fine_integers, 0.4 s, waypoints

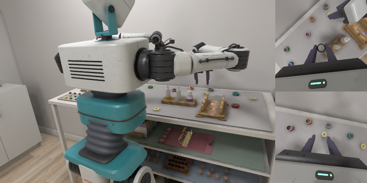R 653 -230 103, 50 5 -86, 11 -99 0, 53. L 549 -61 159, 30 -17 -94, -50 -87 0, 36. Base. Camera -515 -503 476, 79 52 -33, 52 -85 -9
65256,-23025,10349,-30014,-1618,-8167,5274,54874,-6081,15873,29033,-7740,5210,3596,0,0,0

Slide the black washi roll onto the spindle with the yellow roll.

74012,-20688,10125,-29997,-234,-9271,5422,49118,-6833,13462,29066,-7731,5172,3438,50,1,0
